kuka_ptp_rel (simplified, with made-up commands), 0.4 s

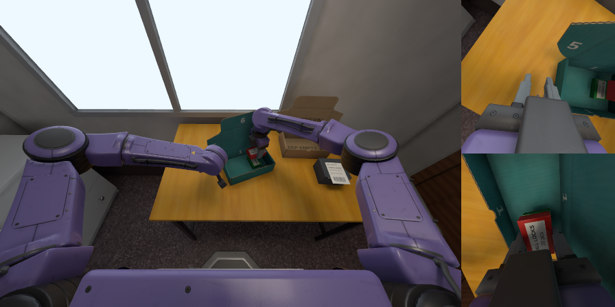R joints 94 20 67 66 -52 -85 -45, 606 -127 861, 0 0 -100, 93 37 0, 54. L joints 99 29 66 115 -93 -97 144, 501 98 900, 50 20 -84, 37 -93 0, 29. Torso joints 748. Base. Head 0 52. Camera 125 0 1457, 62 0 -79, 0 -100 0

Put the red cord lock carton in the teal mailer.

R: PTP_REL {A1 -3.91, A2 -2.04, A3 -2.00, A4 -3.42, A5 -2.26, A6 5.01, A7 -2.76}
R: GRIP(51.7)
L: PTP_REL {A1 0.07, A2 0.03, A3 -0.03, A4 0.19, A5 0.01, A6 -0.09, A7 0.19}
